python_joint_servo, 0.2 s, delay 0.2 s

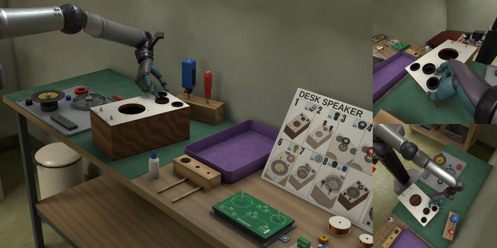R joints 6 94 30 22 105 -102 8, 668 -183 143, 21 -65 -73, -95 -31 0, 35, tips 15 12 125, 15 81 126, 6 44 74, -10 41 66, -21 39 60. Torso joints 886. Base. Camera -424 -1495 821, 62 66 -43, 73 -68 1
arm.servo_j([0.104, 1.644, 0.520, 0.386, 1.832, -1.780, 0.131])
arm.gripper.move(0.035)
arm.move_thumb(0.015, 0.012, 0.125)
arm.move_index(0.015, 0.081, 0.126)
arm.move_middle(0.006, 0.044, 0.074)
arm.move_ring(-0.010, 0.041, 0.066)
arm.move_little(-0.021, 0.039, 0.060)
torso.move(0.886)
base.move(0.000, 0.000, 0.000)

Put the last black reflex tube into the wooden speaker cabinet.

arm.servo_j([0.128, 1.577, 0.526, 0.483, 1.831, -1.782, 0.110])
arm.move_thumb(0.015, 0.011, 0.124)
arm.move_index(0.014, 0.082, 0.126)
arm.move_middle(0.006, 0.044, 0.073)
